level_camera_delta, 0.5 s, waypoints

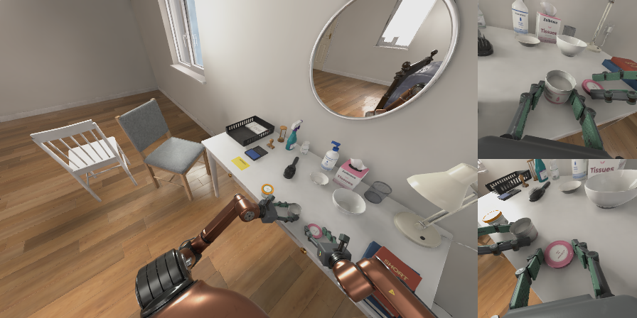R 360 748 324, 6 56 82, 100 0 -7, 71. L 267 749 422, 89 41 21, 23 0 -97, 61. Camera 1531, 0 67 74, 100 0 0

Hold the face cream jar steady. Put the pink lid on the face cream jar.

R488456515500496500496 L500501500500500500497
